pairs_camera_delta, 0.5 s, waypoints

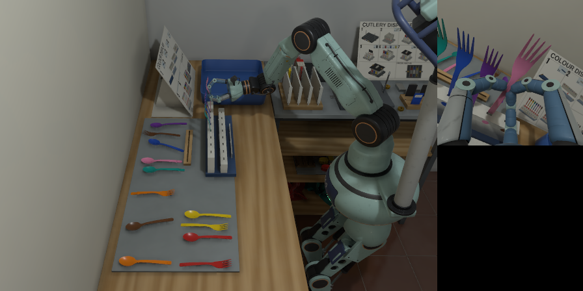R -48 -214 1687, -98 19 -2, -13 -62 77, 6, tips 0 -14 132, 7 6 130, -7 6 131. Base. Camera 1973, 2 -76 -65

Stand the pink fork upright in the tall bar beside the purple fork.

position x=+0 y=+4 z=+3 grip=-6 thumb thumb_x=+0 thumb_y=+4 thumb_z=-3 index index_x=-3 index_y=-3 index_z=-3 middle middle_x=+4 middle_y=-4 middle_z=-3 | base forward=+0 left=+0 turn_left=+0.0
